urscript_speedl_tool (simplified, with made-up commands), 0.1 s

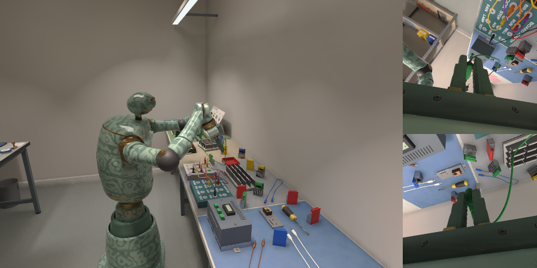R 96 391 1085, 46 89 4, -10 0 99, 11. L -15 419 1416, -11 64 -76, 92 35 16, 11. Base. Camera 730, 0 28 96, 100 1 0

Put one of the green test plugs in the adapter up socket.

right: speedl(in_tool([0.000, 0.000, 0.000, 0.00, 0.00, 0.00]), a=5)
right: rq_move(254)
left: speedl(in_tool([0.000, 0.000, 0.000, 0.00, 0.00, 0.00]), a=5)
left: rq_move(255)
set_base([-0.056, 0.005, 0.33])
